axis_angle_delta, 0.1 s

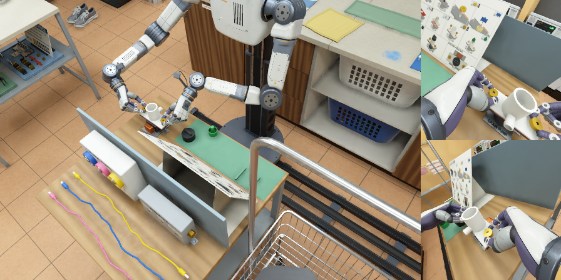R 564 -176 78, -42 70 -57, 86 51 0, 8, tips 14 31 124, 16 63 125, 7 45 63, -10 41 56, -22 41 51. L 557 -48 78, 61 -55 -58, -67 -74 0, 8, tips 15 -30 124, 16 -62 125, 7 -45 63, -10 -42 56, -22 -42 51. Base. Camera 1075 786 1146, -41 -45 -79, -65 75 -8

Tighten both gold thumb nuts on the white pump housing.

right position: 0.0 0.0 0.0; rotation: 0.04 -0.03 -1.00 9.5; gripper: 0.0; thumb: 0.6 3.7 -1.8; index: 0.8 -3.8 -2.1; middle: 0.0 0.0 0.0; ring: 0.0 0.2 -0.1; little: 0.0 0.1 -0.1
left position: 0.0 0.1 0.1; rotation: 0.00 0.00 -1.00 9.5; gripper: 0.0; thumb: 0.5 -3.9 -2.0; index: 0.7 3.7 -2.1; middle: 0.0 0.0 0.0; ring: 0.0 0.0 0.0; little: 0.0 0.0 0.0
base: 0.0 0.0 0.0
